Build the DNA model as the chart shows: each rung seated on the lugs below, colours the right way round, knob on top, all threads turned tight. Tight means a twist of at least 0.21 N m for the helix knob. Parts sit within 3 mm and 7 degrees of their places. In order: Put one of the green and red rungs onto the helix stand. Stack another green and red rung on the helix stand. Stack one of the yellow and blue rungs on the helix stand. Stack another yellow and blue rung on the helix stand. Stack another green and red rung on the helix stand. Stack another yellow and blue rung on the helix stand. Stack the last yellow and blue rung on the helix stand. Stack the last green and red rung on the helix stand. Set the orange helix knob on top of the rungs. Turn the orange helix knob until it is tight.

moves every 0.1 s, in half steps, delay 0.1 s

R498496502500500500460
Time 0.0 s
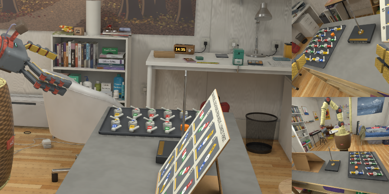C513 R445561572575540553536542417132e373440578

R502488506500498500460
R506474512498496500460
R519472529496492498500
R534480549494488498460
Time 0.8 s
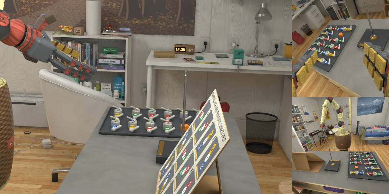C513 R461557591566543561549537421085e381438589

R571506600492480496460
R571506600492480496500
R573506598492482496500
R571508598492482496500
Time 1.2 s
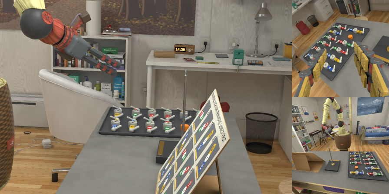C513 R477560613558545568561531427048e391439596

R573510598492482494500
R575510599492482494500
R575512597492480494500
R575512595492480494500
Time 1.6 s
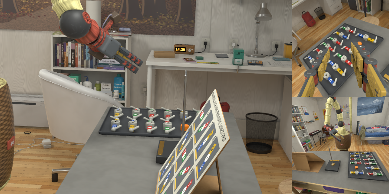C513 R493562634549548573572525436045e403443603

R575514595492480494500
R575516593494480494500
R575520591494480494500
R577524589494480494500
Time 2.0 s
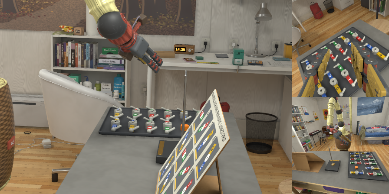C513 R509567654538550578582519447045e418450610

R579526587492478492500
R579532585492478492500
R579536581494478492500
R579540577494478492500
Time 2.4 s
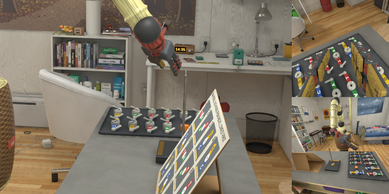C513 R527574673527553581591513461045e434463619

R582546571494476490500
R582552569494476490500
R578558565494476490500
R576560561494476490500
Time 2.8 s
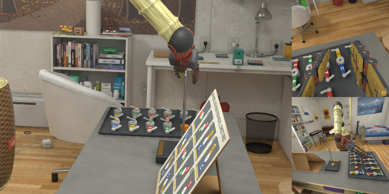C513 R544585688514556582598506479045e450483627

R566562552496480490500
R553560540498484492500
R535552527498490494500
R520540513500496496500
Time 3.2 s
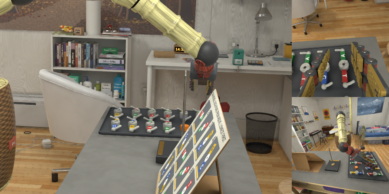C513 R556598698505558581600501493045e460506632

R506522502
hold
R498498496500502498500
hold
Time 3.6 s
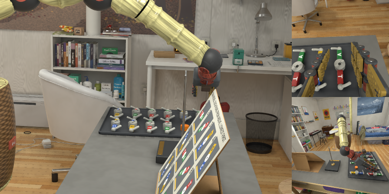C513 R557601699506557582600500493045e461510632

hold
hold
hold
R496492496
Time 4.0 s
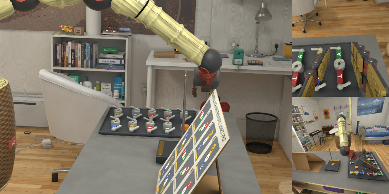C513 R557602699506557582600500493045e461510632

R494490496
hold
hold
hold
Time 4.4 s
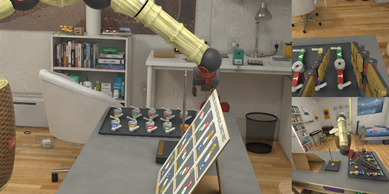C513 R557601698506557582600500493045e461509632

R496514506500498500500
R492534512
R491554516500498500500
R495556516
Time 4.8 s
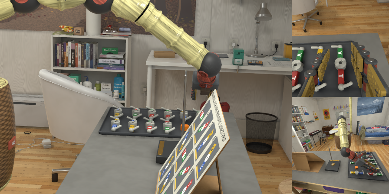C513 R557608701505558582600500494045e462515634

R496554512
R496542508
R496530504
R496522502
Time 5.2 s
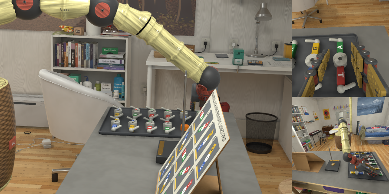C513 R556619703504557582600500494045e463523635

R496512500
hold
hold
R496494498500500500460
R496494498500500500460
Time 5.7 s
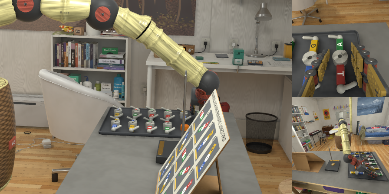C513 R556621703505558582600500494045e463525635

R496496498500500500460
R496496498
R496494498500500500460
hold
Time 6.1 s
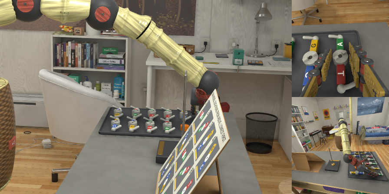C513 R556621703505558582600500494032e463525635

hold
hold
R498496500
hold
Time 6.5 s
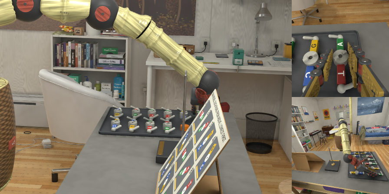C513 R556621703505558582600500494030e463525635

R496496498
hold
hold
hold
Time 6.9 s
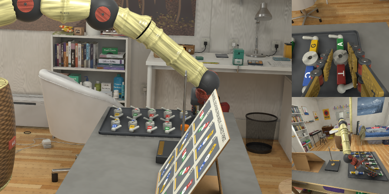C513 R556621703505558582600500494030e463525635

hold
hold
R496494500
hold
R496494498
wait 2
R496472498
R496448496
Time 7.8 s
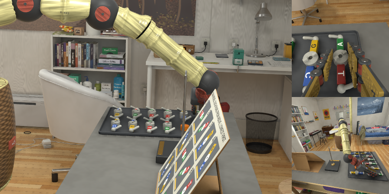C513 R556621703505558582600500494030e463525635

R494420490500506498500
R489412482500512500500
R483410467500522500500
R478422453498530500500
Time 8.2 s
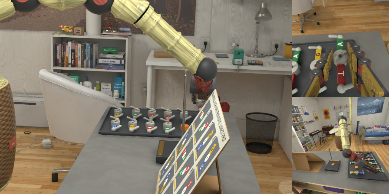C513 R556607702509557581599500489030e460510634

R470430439498538502500
R466432431496542502500
R465436425496546502500
R463438421494546504500
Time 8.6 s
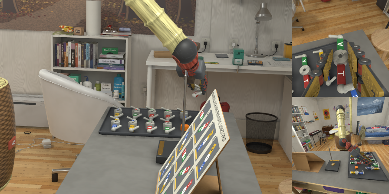C513 R550592690531558575593500462030e449483630

R463438421494546506500
R465438421494548506500
R463440421492548506500
R461440419492548508500
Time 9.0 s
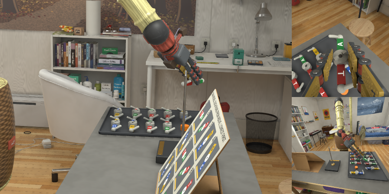C513 R542578671555562556571500429030e427459626

R463440419494548508500
R465440419496548508500
R465442419496550508500
R465440421496550508500e436456502
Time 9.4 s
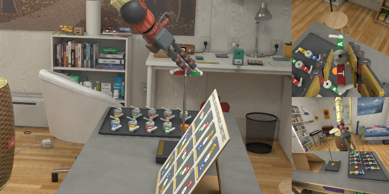C513 R534566654567567532542501409030e409446625

R467444425496548506500
R468448431498544502500
R470454435498542500500
R474456435500542498500
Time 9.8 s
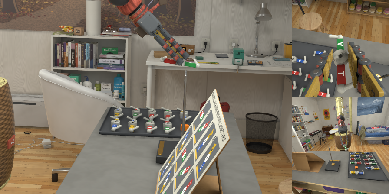C513 R528556640571569510514500401030e396443625

R476454435498546496500
R476452429498550494500
R476448425496556492500
R477450423496560490500
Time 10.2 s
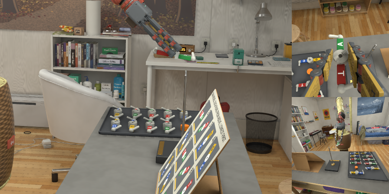C513 R521547624572567483476500403030e379450624

R480454425494562488500
R484460427492564490500
R490468434490566492500
R498478442492566494500
